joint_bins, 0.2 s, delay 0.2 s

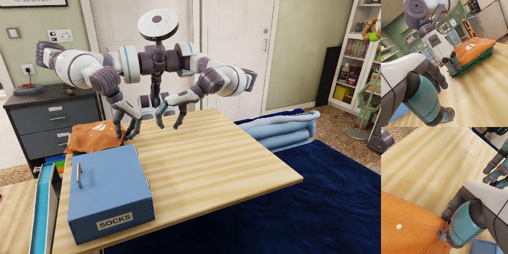R joints -25 130 60 92 122 -73 -60, 756 -299 925, 2 -34 -94, -3 94 -34, 4, tips 20 39 153, 28 64 155, 5 63 154. L joints 119 27 -70 84 114 -57 -38, 802 -115 964, 1 -34 -94, -4 94 -34, 45, tips 22 -25 153, 30 -90 154, 6 -91 154. Torso joints 267. Base. Camera 1668 -309 1407, -84 28 -46, 33 94 -2

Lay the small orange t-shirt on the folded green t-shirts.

128 128 128 128 128 128 128 71 128 128 128 129 129 127 128 128 128 128 128 128 128 128 128 128 98 128 128 128 128 128 128 128 128 128 128 128 128 128
